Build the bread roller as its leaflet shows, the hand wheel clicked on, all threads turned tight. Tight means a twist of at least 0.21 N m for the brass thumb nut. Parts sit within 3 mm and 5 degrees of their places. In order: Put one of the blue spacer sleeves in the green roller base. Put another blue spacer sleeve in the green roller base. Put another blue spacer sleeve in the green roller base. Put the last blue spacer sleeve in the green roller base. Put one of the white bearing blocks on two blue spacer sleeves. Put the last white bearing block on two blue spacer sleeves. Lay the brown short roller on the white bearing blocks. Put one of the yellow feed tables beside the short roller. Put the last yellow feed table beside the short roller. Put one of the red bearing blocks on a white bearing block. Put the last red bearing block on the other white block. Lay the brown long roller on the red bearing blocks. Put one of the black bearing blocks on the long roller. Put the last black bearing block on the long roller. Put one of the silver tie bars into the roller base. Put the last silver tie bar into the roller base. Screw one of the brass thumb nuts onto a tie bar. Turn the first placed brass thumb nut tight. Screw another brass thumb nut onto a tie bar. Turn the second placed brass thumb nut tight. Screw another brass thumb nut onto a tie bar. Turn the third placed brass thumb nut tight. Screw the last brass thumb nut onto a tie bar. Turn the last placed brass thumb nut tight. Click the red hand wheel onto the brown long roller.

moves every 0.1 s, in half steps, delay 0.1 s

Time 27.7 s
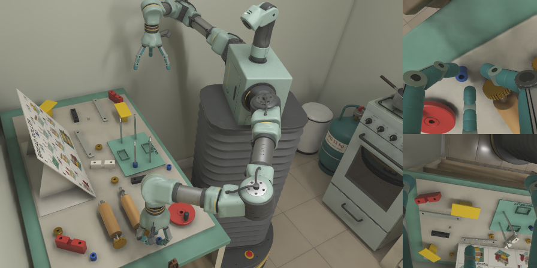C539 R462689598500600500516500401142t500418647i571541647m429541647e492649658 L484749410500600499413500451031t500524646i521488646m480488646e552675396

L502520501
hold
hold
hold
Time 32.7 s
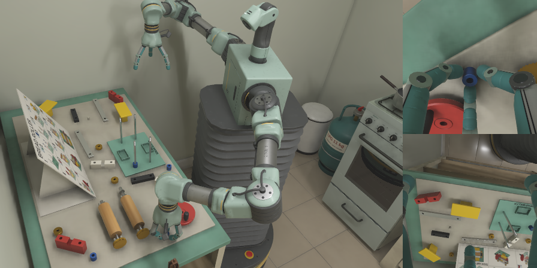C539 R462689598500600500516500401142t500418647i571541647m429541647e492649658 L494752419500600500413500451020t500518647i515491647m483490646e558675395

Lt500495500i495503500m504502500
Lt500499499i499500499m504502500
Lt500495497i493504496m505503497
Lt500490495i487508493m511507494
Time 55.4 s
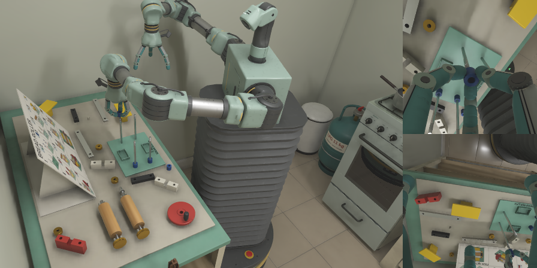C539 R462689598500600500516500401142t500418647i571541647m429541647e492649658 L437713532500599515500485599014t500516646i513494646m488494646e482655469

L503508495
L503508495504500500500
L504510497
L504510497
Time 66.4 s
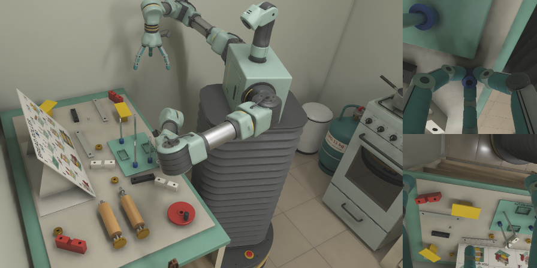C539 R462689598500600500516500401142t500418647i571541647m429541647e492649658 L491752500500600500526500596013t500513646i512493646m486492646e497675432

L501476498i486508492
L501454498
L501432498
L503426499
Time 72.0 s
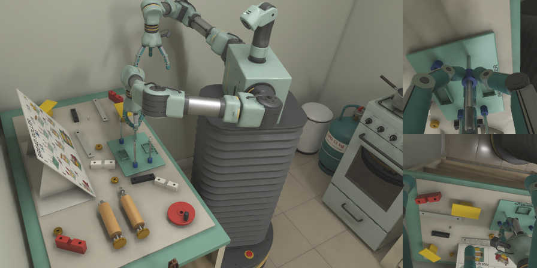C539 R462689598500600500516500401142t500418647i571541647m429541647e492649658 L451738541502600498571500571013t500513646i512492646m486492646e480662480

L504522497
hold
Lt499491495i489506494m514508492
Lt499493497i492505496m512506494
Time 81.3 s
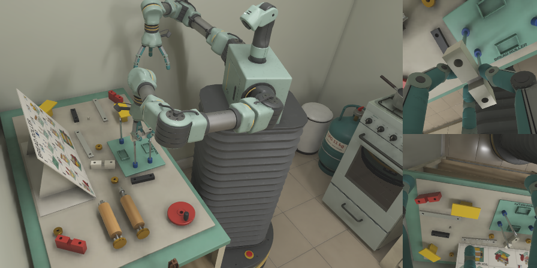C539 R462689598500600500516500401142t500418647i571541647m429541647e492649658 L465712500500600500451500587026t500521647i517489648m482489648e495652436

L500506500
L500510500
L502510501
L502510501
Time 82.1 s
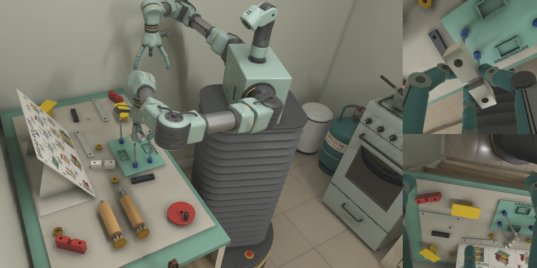C539 R462689598500600500516500401142t500418647i571541647m429541647e492649658 L464716501500600500451500587026t500521647i517489647m482489648e494655437

L503512499
L503510499
L503510499
L504510497
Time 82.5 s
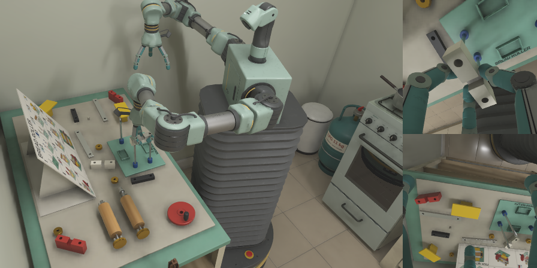C539 R462689598500600500516500401142t500418647i571541647m429541647e492649658 L464719501500600500451500587026t500521647i517489647m482489648e494656437

L504510497
L504510497
L503510499
L503498499
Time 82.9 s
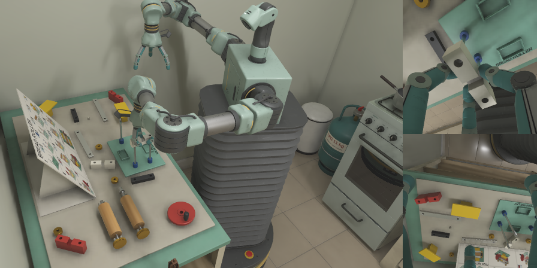C539 R462689598500600500516500401142t500418647i571541647m429541647e492649658 L464721501500600500451500587026t500521647i517489647m482489648e494657437

hold
hold
hold
hold
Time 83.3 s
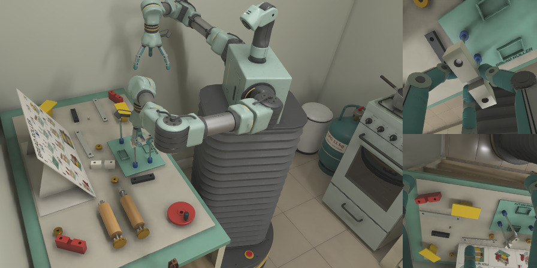C539 R462689598500600500516500401142t500418647i571541647m429541647e492649658 L464721501500600500451500587026t500521647i517489647m482489648e494657437

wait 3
L505498498
L504498500
L502498501
L498498499
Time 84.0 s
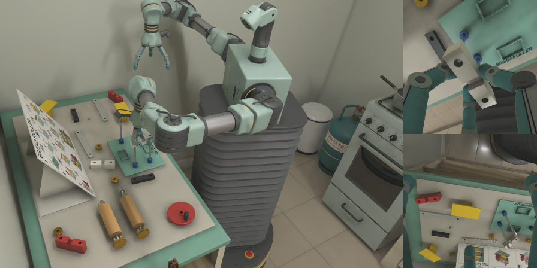C539 R462689598500600500516500401142t500418647i571541647m429541647e492649658 L464721501500600500451500587026t500521647i517489647m482489648e494657437

L497498496
L500498496
L503498495
L504498497499500502500
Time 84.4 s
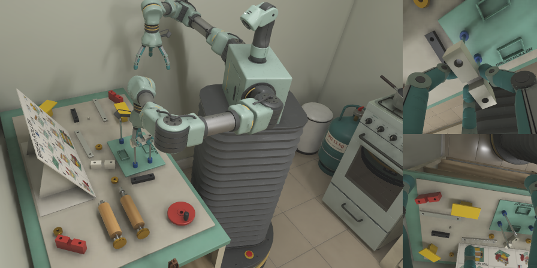C539 R462689598500600500516500401142t500418647i571541647m429541647e492649658 L464721501500600500451500587026t500521647i517489647m482489648e494657437

hold
L503502499
L503506499
hold
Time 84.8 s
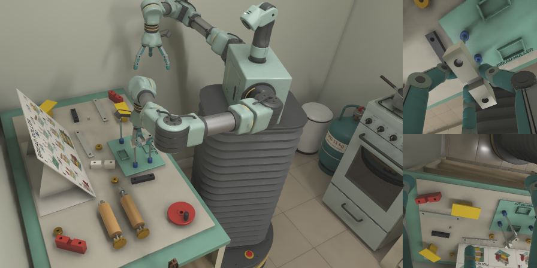C539 R462689598500600500516500401142t500418647i571541647m429541647e492649658 L464721501500600500451500587026t500521647i517489647m482489648e494658437

hold
hold
L503522499
L503546499
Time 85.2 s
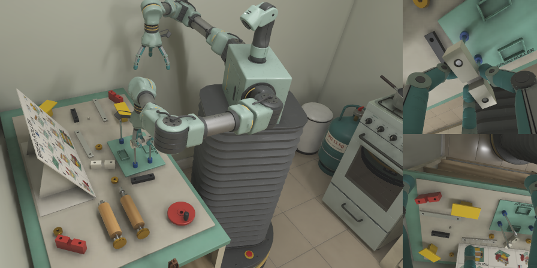C539 R462689598500600500516500401142t500418647i571541647m429541647e492649658 L464723501500600500451500587026t500521647i517489647m482489648e494658437

L501568498
L501572498
L503568499500500500500
L504558497
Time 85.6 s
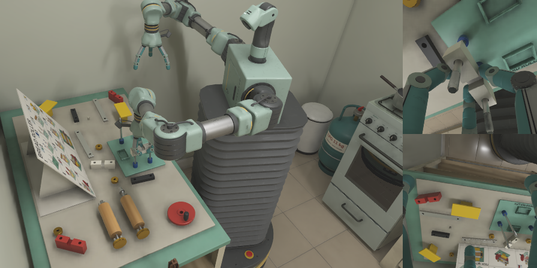C539 R462689598500600500516500401142t500418647i571541647m429541647e492649658 L464735501500600500451500587026t500521647i517489647m482489648e493667437

L504536497
hold
hold
hold
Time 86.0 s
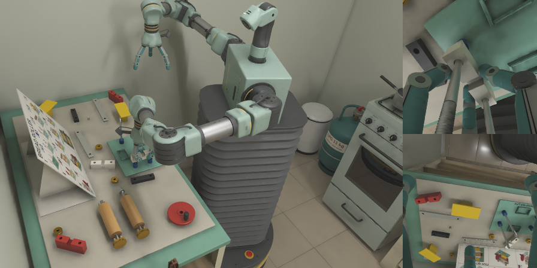C539 R462689598500600500516500401142t500418647i571541647m429541647e492649658 L464740500500600500451500587026t500521647i517489647m482489648e493670437

Lt500498499i500501499m501501499
Lt500499500i500501500m500501500
Lt500501500i501500500m499500500
L501492498t500501500i501499500m498500500
L501474498t500502499i503499500m497499500
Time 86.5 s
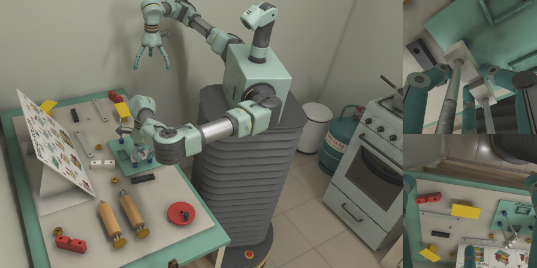C539 R462689598500600500516500401142t500418647i571541647m429541647e492649658 L464740500500600500451500587029t500524648i518487648m481488648e493670437

L503452499t500503500i504498500m496498500
L503426499t500510499i510495499m490495499
L503408499t500510499i510495499m490495499
L496396498
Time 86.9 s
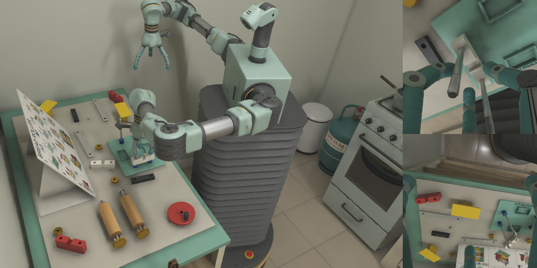C539 R462689598500600500516500401142t500418647i571541647m429541647e492649658 L464727500500600500451500587050t500534647i528483647m472483647e494662437

L488394498500504500500i504499500
L458408494500510500500m499500500
L425426488500516500500
L398454483500522500500
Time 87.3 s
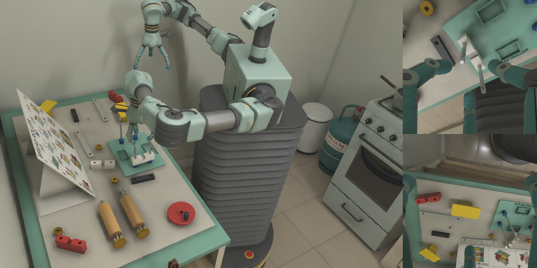C539 R462689598500600500516500401142t500418647i571541647m429541647e492649658 L455711499500600500457500590054t500535646i530482647m470482647e494651439

L388478482500524500500
L391516484500526500500
L402548485499526502500
L420580486499528502500
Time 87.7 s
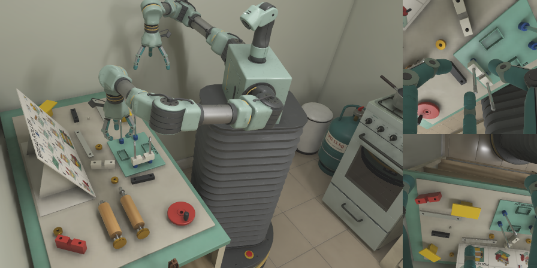C539 R462689598500600500516500401142t500418647i571541647m429541647e492649658 L435715497501600500472500596054t500535646i530482647m470482647e489650449

L434596488499526502500
L446602488501524503500
L455598490501520503500
L472582492
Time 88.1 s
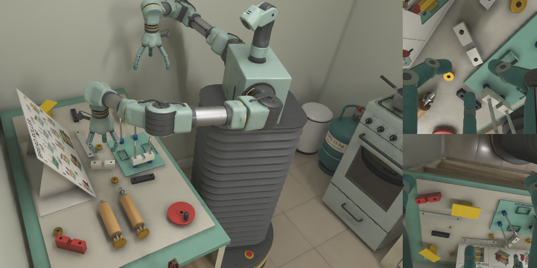C539 R462689598500600500516500401142t500418647i571541647m429541647e492649658 L425733495500600500486500599054t500535646i530482647m470482647e485661456

L490560497499506502500
L501532498
L503512499
hold
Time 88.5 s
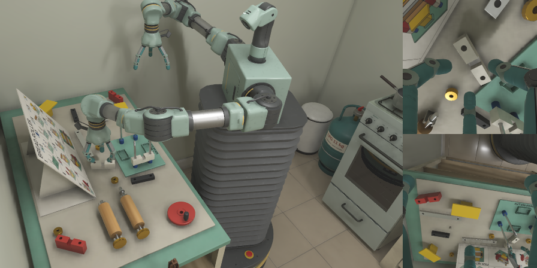C539 R462689598500600500516500401142t500418647i571541647m429541647e493649658 L424739495500600499487501599054t500535646i530482647m470482647e484667458

L503498499
hold
L504500500
L504514500
L507530499
L507546499
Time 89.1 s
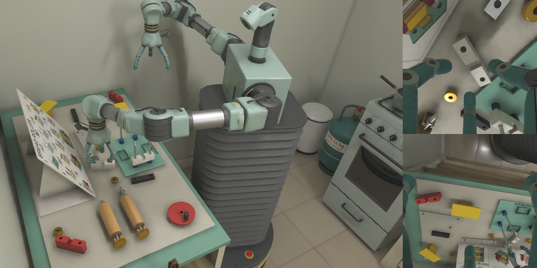C539 R462689598500600500516500401142t500418647i571541647m429541647e492649658 L424742495500600500487500599054t500535646i530482647m470482647e484668459

L506552501502500501500
L504548500
L504536500
L505520498
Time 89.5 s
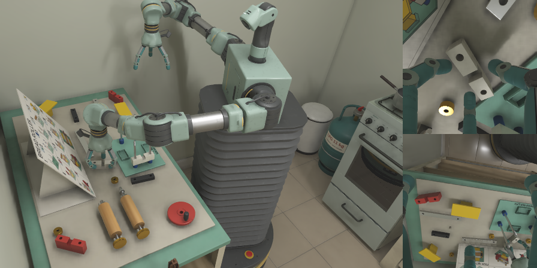C539 R462689598500600500516500401142t500418647i571541647m429541647e492649658 L425750495500600500487500599054t500535646i530482647m470482647e484674459

hold
hold
hold
hold
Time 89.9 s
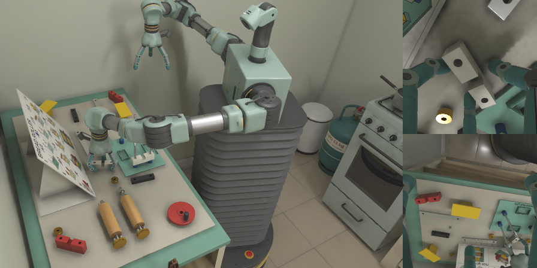C539 R462689598500600500516500401142t500418647i571541647m429541647e492649658 L425752495500600500487500599054t500535646i530482647m470482647e484675459

hold
Lt500492501i495503501m505503501
hold
Lt500491501i494503501m506504501
Lt500490500i493504500m507504500
Lt500492499i493504499m508505499
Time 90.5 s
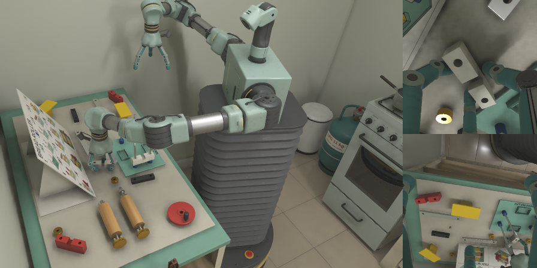C539 R462689598500600500516500401142t500418647i571541647m429541647e492649658 L425752495500600500487500599034t500523648i523487648m477487648e484675459

Li493504499m507504499
Lt500494498i492505498m509506498
Lt500491497i493507498m509507497
Lt500489496i493508497m509508495
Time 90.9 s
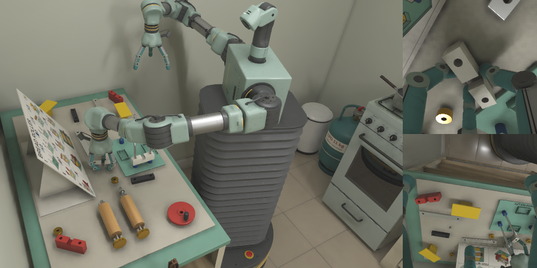C539 R462689598500600500516500401142t500418647i571541647m429541647e492649658 L425752495500600500487500599026t500522648i518488647m483488648e484675459

Lt500486494i493510496m508509495
Lt500484493i493511495m507510495
Lt500483493i493512495m506512495
hold
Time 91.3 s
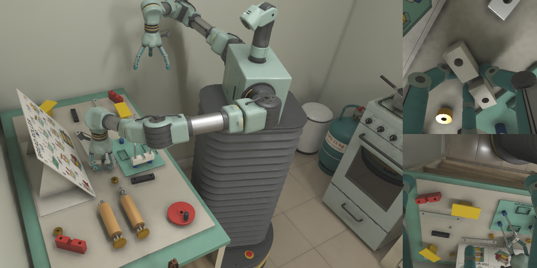C539 R462689598500600500516500401142t500418647i571541647m429541647e492649658 L425752495500600500487500599025t500522647i517489647m484489647e484675459

L503492499
L503474499
L503450499
L507424508500496500500e499462497
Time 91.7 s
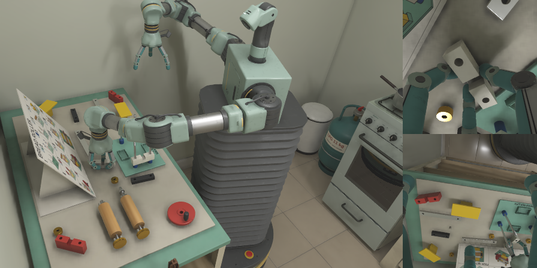C539 R462689598500600500516500401142t500418647i571541647m429541647e492649658 L425749495500600500487500599025t500522648i517489647m484489647e484673459

L513404518500490500500e499452497
L519392532500486500500
L525384540500482500500
L528380546500480500500
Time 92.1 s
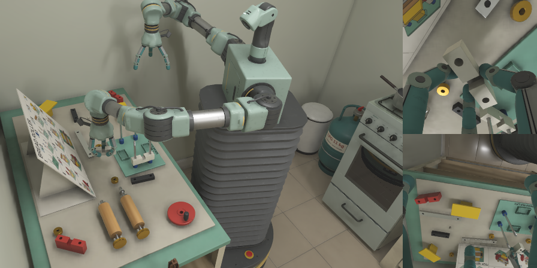C539 R462689598500600500516500401142t500418647i571541647m429541647e493649658 L428728501499600500478500598025t500522648i517489647m484489647e484662458

L530382551500478500500
L535396563500478500500
L542414576500476500500
L552444592500476500500
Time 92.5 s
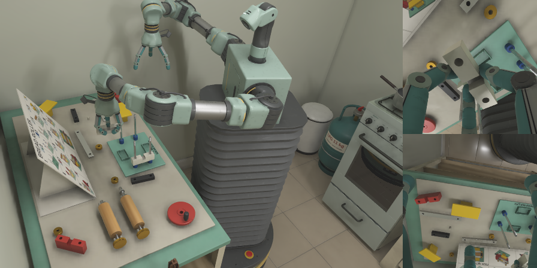C539 R462689598500600500516500401142t500418647i571541647m429541647e492649658 L433712511499600500466500594025t500522648i517489647m484489647e484650462

L556470605500478500500
L558488609502480501500
L554498600502482501500
L539514568502486501500
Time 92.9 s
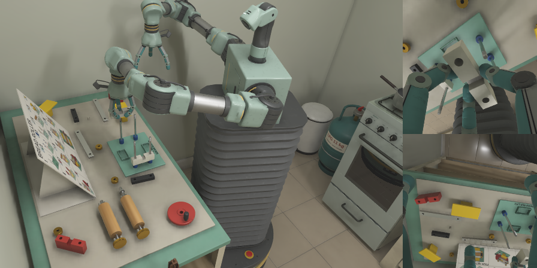C539 R462689598500600500516500401142t500418647i571541647m429541647e492649658 L442708531498600500454499589025t500522648i517489647m484489647e482648471

L523528534
L511526510
hold
hold
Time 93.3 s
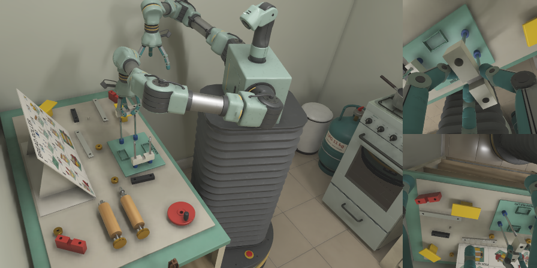C539 R462689598500600500516500401142t500418647i571541647m429541647e492649658 L445713535498600500451499587025t500522648i517489647m484489647e482651474

hold
hold
L504500497
L502504496
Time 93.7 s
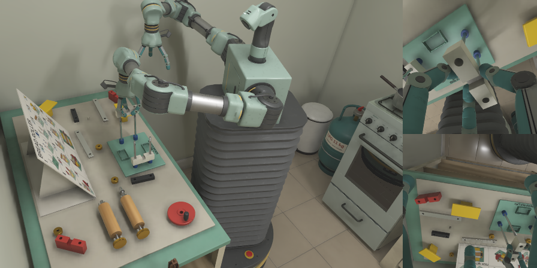C539 R462689598500600500516500401142t500418647i571541647m429541647e492649658 L445713535498600500451499587025t500522648i517489647m484489647e481651474

L502508496502500501500
L502508496
L504508497
L504508497501500503500
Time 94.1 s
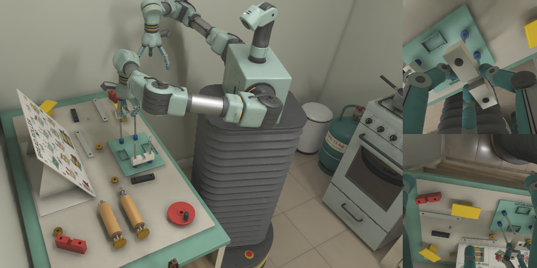C539 R462689598500600500516500401142t500418647i571541647m429541647e492649658 L445715535498600501451498587025t500522648i517489647m484489647e481653473

L504510497
L504510497
L503510499
L503510499
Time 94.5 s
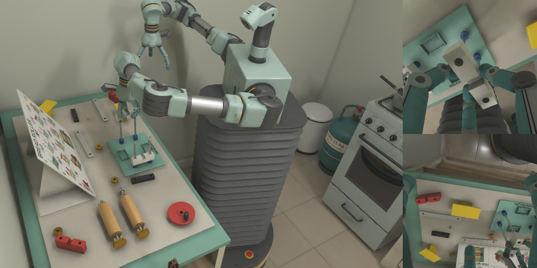C539 R462689598500600500516500401142t500418647i571541647m429541647e492649658 L445717535497600501451498587025t500522648i517489647m484489647e481654473

L503510499
L504510497
L504510497
L504510497
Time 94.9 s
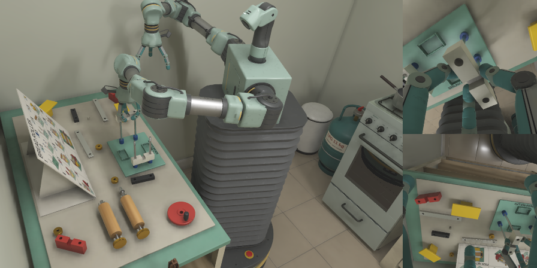C539 R462689598500600500516500401142t500418647i571541647m429541647e492649658 L445719535497600501451498587025t500522648i517489647m484489647e481656473

L503508499e498516504
L503508499e497518505
L503508499
L503496499
